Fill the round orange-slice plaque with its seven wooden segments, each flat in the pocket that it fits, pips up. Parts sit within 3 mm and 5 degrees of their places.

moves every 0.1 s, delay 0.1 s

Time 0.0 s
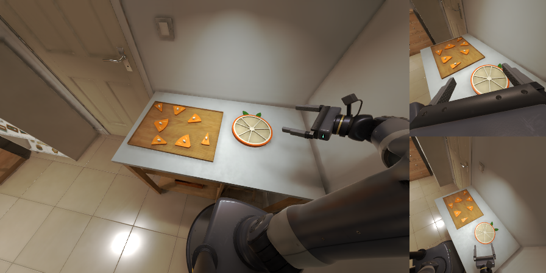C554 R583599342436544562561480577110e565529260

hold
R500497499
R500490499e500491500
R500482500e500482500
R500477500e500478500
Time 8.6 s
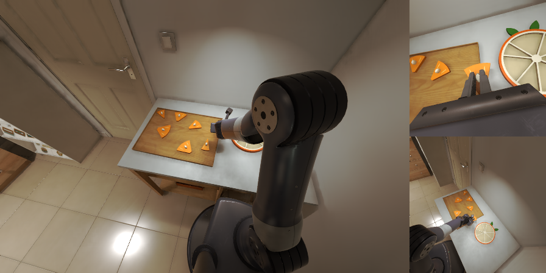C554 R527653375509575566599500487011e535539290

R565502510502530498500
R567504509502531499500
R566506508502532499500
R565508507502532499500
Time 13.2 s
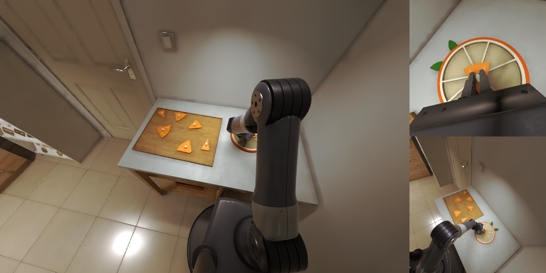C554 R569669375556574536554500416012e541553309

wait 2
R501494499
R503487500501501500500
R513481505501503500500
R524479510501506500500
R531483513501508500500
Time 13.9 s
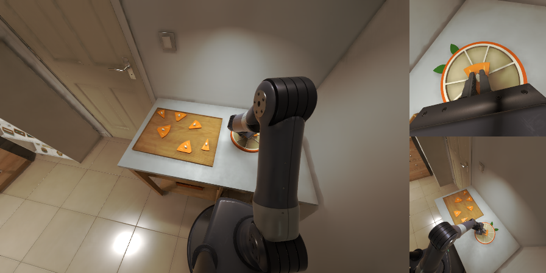C554 R571664376557574536553500415011e543551307

R531489513500507500500
R524496511500505500500
R516501506499504500500
R507501502
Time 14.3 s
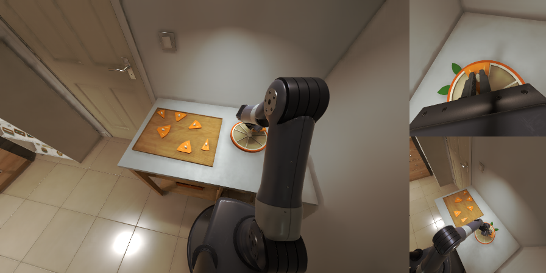C554 R583659381560574530544501410011e548552308

hold
hold
hold
hold
R500512500
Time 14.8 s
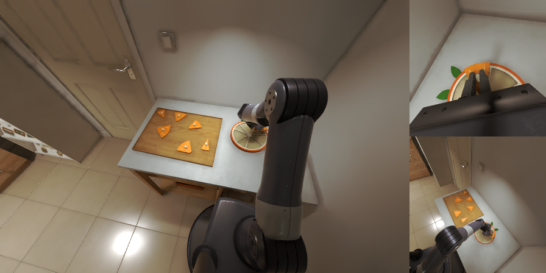C554 R585660382561574528542500409011e549553309

R500523501
R500520501
R500511499
R500506498
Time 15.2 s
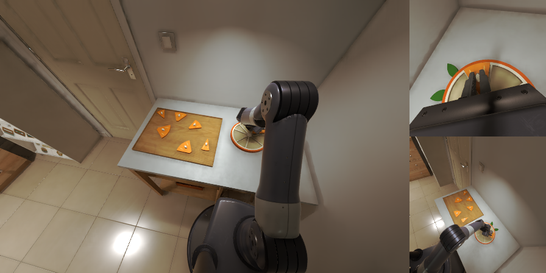C554 R585666383561574528542499409011e549557313

R500505498
R501505499
R501504499
R500502499
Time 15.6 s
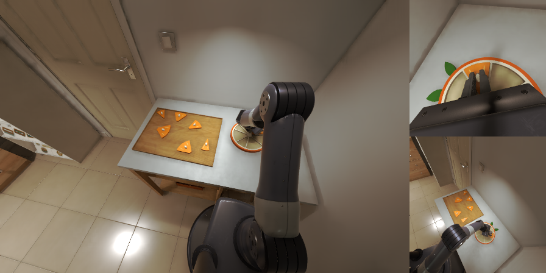C554 R585670383561574528542500409011e549559315

hold
hold
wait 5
R501499498500500500515
hold
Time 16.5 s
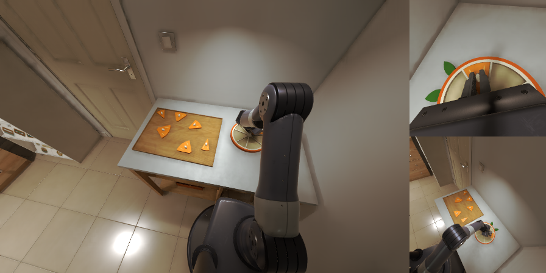C554 R585670383561574528542500409011e549559315

R500499499
hold
R500495499501499500500
R499486499
